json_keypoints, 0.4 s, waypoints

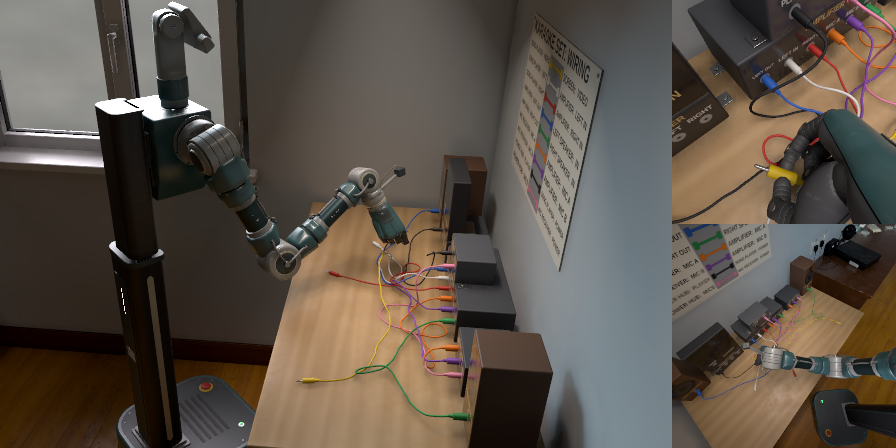R 562 -331 872, 56 20 -80, -21 -91 -37, 0, tips 18 35 106, 19 55 107, 6 45 62, -10 43 55, -22 42 50. Base. Camera -663 -1443 1767, 58 67 -46, 76 -65 2
{"arm": {"points": [495.2, -354.7, 968.3, 564.5, -321.9, 875.5, 560.2, -340.2, 868.0], "thumb": [17.9, 35.0, 105.9], "index": [19.4, 55.2, 107.3], "middle": [6.3, 45.1, 61.7], "ring": [-10.4, 43.2, 55.3], "little": [-22.3, 42.4, 50.2]}, "base": [0.0, 0.0, 0.000]}

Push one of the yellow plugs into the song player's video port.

{"arm": {"points": [589.2, -306.4, 938.8, 669.9, -296.4, 850.0, 659.6, -311.2, 841.2], "thumb": [19.9, 54.0, 93.8], "index": [22.8, 37.1, 94.1], "middle": [6.3, 45.2, 62.7], "ring": [-10.8, 42.9, 55.6], "little": [-21.3, 41.5, 50.5]}, "base": [0.2, -0.1, 0.000]}
